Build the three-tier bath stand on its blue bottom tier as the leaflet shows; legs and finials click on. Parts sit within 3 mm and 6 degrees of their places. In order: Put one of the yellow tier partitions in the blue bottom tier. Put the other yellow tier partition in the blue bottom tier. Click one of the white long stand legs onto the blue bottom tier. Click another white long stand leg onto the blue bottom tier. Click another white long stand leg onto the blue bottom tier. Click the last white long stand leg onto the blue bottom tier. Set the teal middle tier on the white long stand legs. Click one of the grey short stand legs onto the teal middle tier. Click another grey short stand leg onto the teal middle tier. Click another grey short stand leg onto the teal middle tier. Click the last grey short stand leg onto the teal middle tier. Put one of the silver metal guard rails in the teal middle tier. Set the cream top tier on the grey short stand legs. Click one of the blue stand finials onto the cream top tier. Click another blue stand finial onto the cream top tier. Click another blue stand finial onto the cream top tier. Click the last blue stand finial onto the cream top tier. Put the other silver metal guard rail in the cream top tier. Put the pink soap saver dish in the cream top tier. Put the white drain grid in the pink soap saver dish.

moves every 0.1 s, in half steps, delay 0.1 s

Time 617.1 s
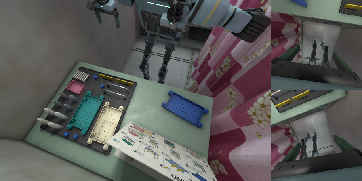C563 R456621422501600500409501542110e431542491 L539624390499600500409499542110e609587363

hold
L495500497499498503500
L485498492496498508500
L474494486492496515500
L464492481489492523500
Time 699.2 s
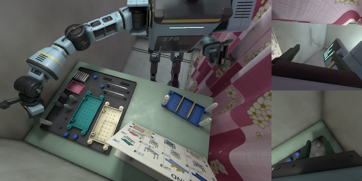C563 R367654287464582456422500563039e424608379 L614626367475419447510443582110e630670475

R502502499
hold
hold
hold
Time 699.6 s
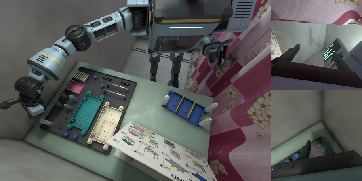C563 R367654287463582456422500563039e424608379 L614626367475419447510443582110e630670475

hold
R502516499499500498500
R504534499
R504552499
R502560499
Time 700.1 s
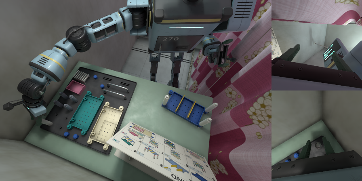C563 R368661286464582455422500563039e424611379 L614626367475419447510443582110e630670475

R500552500
R500536500
R500518500
hold
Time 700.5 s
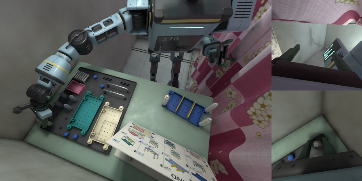C563 R368669286464582456423500563039e425614378 L614626367475419447510443582110e630670475

hold
R500498500500500500460
hold
hold
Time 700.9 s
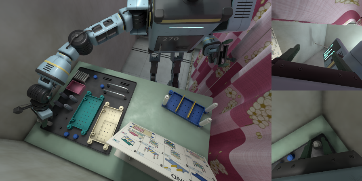C563 R368669286464582456423500563021e425614378 L614626367475419447510443582110e630670475

hold
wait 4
R502500499
hold
hold
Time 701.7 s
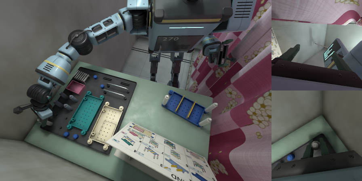C563 R368669286464582456423500563020e425614378 L614626367475419447510443582110e630670475

R504486499
R508472499
R527464506
R549466513
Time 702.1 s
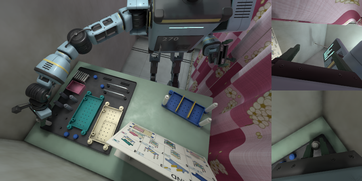C563 R371664286464582455422500563020e423612381 L614626367475419447510443582110e630670475

R570476521e472476556
R588488523499498498500
R599494526
R606494527501498497500
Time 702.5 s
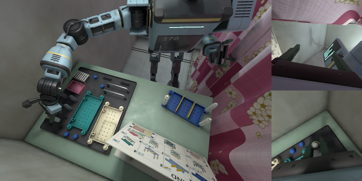C563 R388660292464582455422500563020e417608393 L614626367475419447510443582110e630669475

R609492529
R609494529502498499500
R608496527
R608496527502498499500
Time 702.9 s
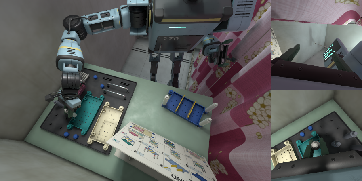C563 R411658298465582455421500562020e416608399 L614626367475419447510443582110e630669475

R608494527
R608494527499498498500
R608496527e504492482
R608496527502498499500
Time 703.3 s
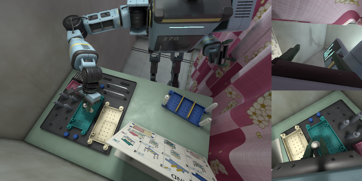C563 R435657305465582454421501561020e416608398 L614626367475419447510443582110e630669475

R608492527
R610492526502498499500
R608494527500498500500
R608494527500498500500
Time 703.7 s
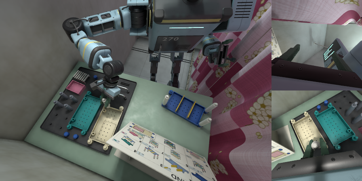C563 R458655311466582454420500560020e419607389 L614626367475419447510443582110e630670475

R608494527e532488432
R608496527502498499500e542486425
R608498527e551490419
R608500527500498500500e560494416
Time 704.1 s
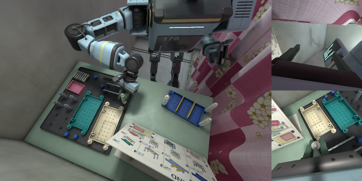C563 R482655317467582453419500559020e428605372 L614626367475419447510443582110e630669475

R606500527500498500500
R606500527e580488418
R608500527500498500500e591464421
R608500527e608438427
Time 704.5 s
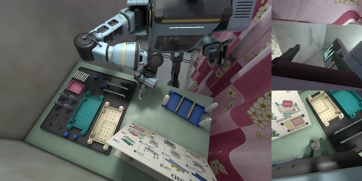C563 R505655323467582453418500557020e446601354 L614626367475419447510443582110e630669475

R608500527502498499500e617430439
R608498527e623436452
R607500529500498500500e627444463 Le501500502
R604500528e626462472
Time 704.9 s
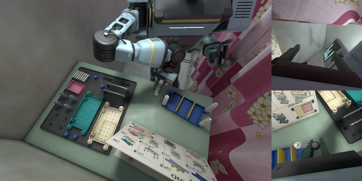C563 R528655330467582452417500556020e473587343 L614626367475419447510443582110e630670475

R592504524e603486480
R574504519501498497500
R551506514
R532506508e540494499
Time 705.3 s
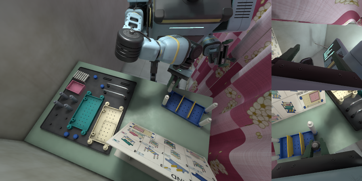C563 R545656335468582453417500556020e491586340 L614626367475419447510443582110e630670475

R518506502e525482504
Re513478506
R503502501
hold
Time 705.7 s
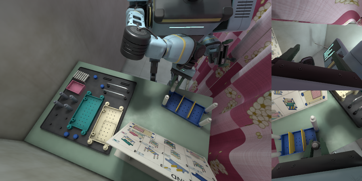C563 R547656335468582452417500555020e495582341 L614626367475419447510443582110e630669475

hold
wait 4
R498500501
hold
hold
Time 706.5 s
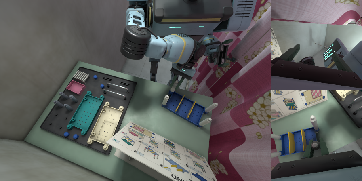C563 R547657335469582453417500555020e495583341 L614626367475419447510443582110e630669475

hold
R497508503
R496518506498500501500
R495522504
R499522503
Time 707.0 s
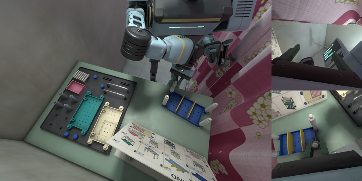C563 R546660336468582452417500555020e495584341 L614626367475419447510443582110e630669475

R500524500
R498528501
R498528501
R498532501
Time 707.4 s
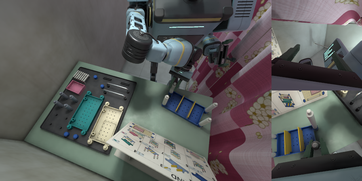C563 R546663336469582452417501555020e496587340 L614626368475419447510444582110e630669475

R497534499
R498532501
R498516501
R498502501
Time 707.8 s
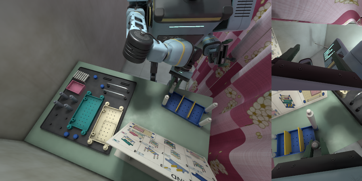C563 R546663336468581451417501556021e497587340 L614626368475419447510443582110e630669475

R498500501
hold
hold
hold
R500500500502500499515
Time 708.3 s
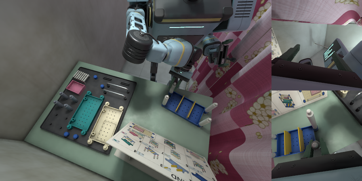C563 R546663336468581451417501556021e496587340 L614626367475419447510443582110e630669475

hold
hold
hold
R500498500
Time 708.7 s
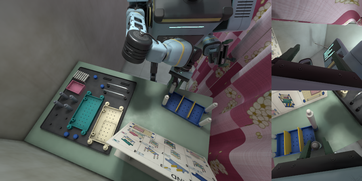C563 R546663336468582452417501556036e496587340 L614626367475419447510443582110e630669475

R500490500
R500480500
R500462500
R496446501
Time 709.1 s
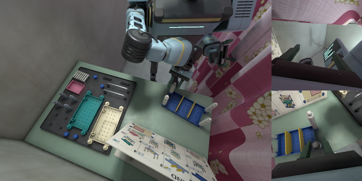C563 R546660336469582452417501555036e495584341 L614626367475419447510443582110e630669475

R481432500502506499500
R459432497504514499500
R427462495505524496500
R399500496507532496500e405500517
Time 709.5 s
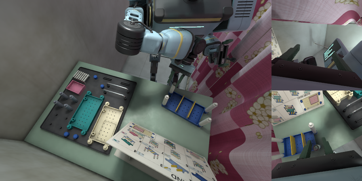C563 R540646335466583455421501561036e483577344 L614626368475419447510443582110e630669475

R389518497508534493500e398510524
R391522497506536494500
R393520496506536494500
R391522497506536494500
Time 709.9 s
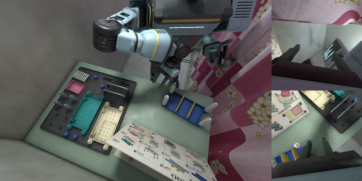C563 R516650334460587469439501579036e461581350 L614626368475419447510443582110e630669475

R391522497504534492500
R393522496504534492500
R393520496504536492500e416526564
R393520496504536492500e421522571
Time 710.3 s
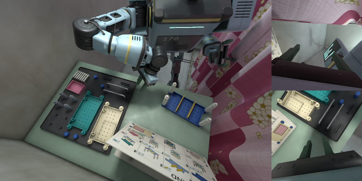C563 R493654333460590483462501593036e440588363 L614626367475419447510443582110e630669475

R395520495502534493500
R395522495502534493500
R395520495501534491500
R395520495501534491500
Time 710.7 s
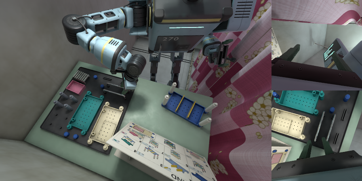C563 R470659332463593495488500599036e425594379 L614626368475419447510443582110e630669475

R395520495499536492500
R397522495499536492500
R397526495499534492500e476518548
R401530493498532494500
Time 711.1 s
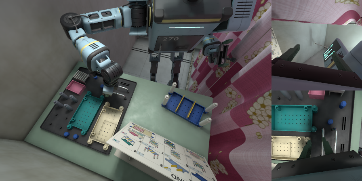C563 R447663330470595505515500599036e418600392 L614626368475419447510443582110e630669475

R420534493496526495500
R444536496499518496500
R466532499499512498500
R480522498
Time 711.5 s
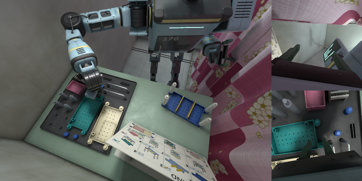C563 R431671329475596509532499595036e417603395 L614626368475419447510443582110e630669475

R491512499498502501500
R496504499500502500500
R500502500
hold
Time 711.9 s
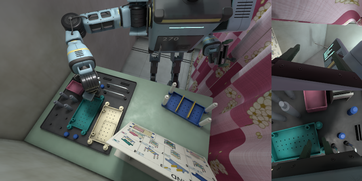C563 R429673329476597509534500594036e417604395 L614626368475419447510443582110e630669475

hold
hold
hold
R497502505500500500480
R495506510
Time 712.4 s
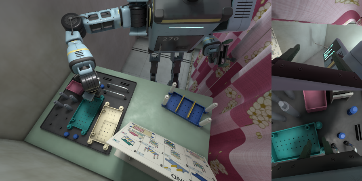C563 R430673329476597509534500594033e417604396 L614626367475419447510443582110e630670475

R496508508497500499500
R499512503
R500520500500500500500
R500526500
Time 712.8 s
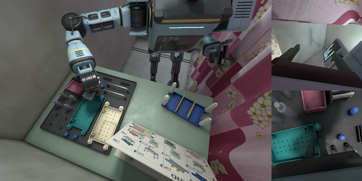C563 R429676330476597508534500594016e416605397 L614626368475419447510443582110e630669475

R498522501
R498516501
R500508500
hold
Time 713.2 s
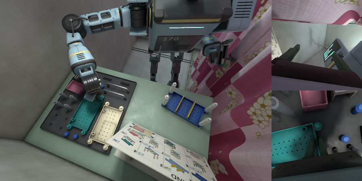C563 R429680330476597509534500594016e417606396 L614626367475419447510443582110e630669475

hold
R500500500500500500484
hold
hold
hold
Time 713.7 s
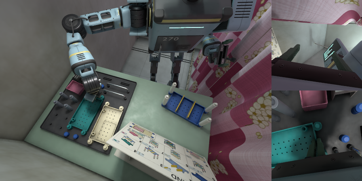C563 R429680330476597508534500594002e417606396 L614626367475419447510443582110e630669475

hold
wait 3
Re499514504
hold
Re498516507
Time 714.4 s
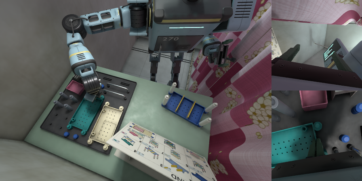C563 R429680330476597508534500594002e416607396 L614626367475419447510443582110e630669475

hold
Re499518504
R500496500
R500484500
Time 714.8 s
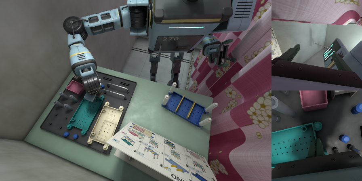C563 R429680330476597508534500594002e416611397 L614626367475419447510443582110e630669475

R504468499
R513450496498504501500
R529438492498510501500
R561440486498520501500
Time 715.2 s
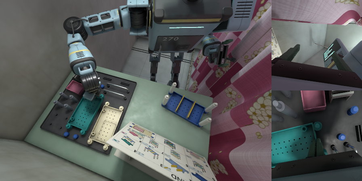C563 R431672330476597509536500593002e416609397 L614626367475419447510443582110e630669475

R588452481501530502500
R605462479501534502500
R609466478498536501500
R609470478498536501500
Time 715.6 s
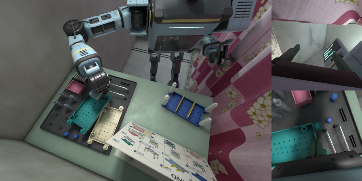C563 R450662326478597514556500583002e422607383 L614626367475419447510443582110e630669475

R609474478498536501500
R609476478498536501500e548486429
R609476478500536500500e554484429
R610474476500536500500e559480431
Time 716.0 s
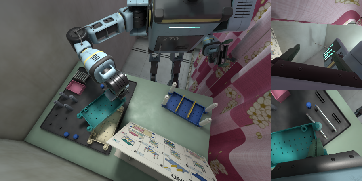C563 R474656322483597519577501564002e432605367 L614626367475419447510443582110e630670475

R610474476498536501500e561480437
R609472478496536501500e563482443
R609474478498536501500e568484445
R611474477498536501500e575482447
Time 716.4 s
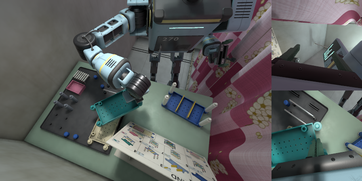C563 R498651318489597523591501541002e447601354 L614626367475419447510443582110e630670475

R611476477498536501500e575486454
R608476476498536501500e582484455
R608478476500536500500
R610484476498536501500
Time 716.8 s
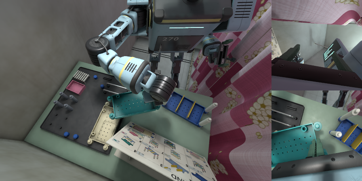C563 R522646313496597526599501515002e464598344 L614626367475419447510443582110e630670475

R612490477498536501500
R612494477498536501500
R612496475498536501500
R612498475498536501500
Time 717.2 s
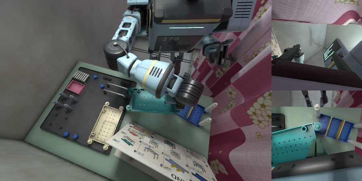C563 R546644308503597526599501487002e484597339 L614626367475419447510443582110e630670475

R612496475498538501500
R610496476498538501500
R608496476498536501500
R590498480498530501500
